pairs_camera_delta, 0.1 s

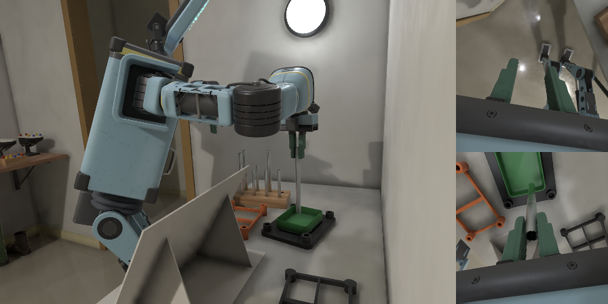R 212 7 860, 6 98 19, 78 8 -63, 15. L -72 -106 1407, 6 98 20, 27 17 -95, 36. Base. Camera 1176, -6 -98 -19

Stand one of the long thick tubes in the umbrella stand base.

R: position x=-4 y=+13 z=-36 rotation rx=-0.1 ry=+0.0 rz=+0.1 grip=-15 | L: position x=+0 y=+0 z=+0 | base forward=+0 left=+0 turn_left=+0.0
